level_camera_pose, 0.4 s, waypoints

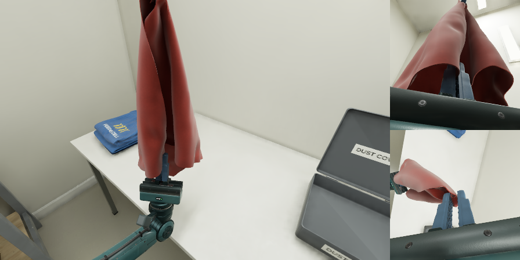R -70 -46 375, -5 83 55, 12 -55 83, 10. L -87 326 343, 6 -91 41, 99 2 -11, 2. Base. Head -11 34. Camera 1450, 0 57 82, 100 0 0
R482489344495583555512445583010 L478582336506409541599502489002 B500500500 E500500

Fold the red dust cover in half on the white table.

R486489347493583555502445584006 L478580335511411545597501477000 E499501
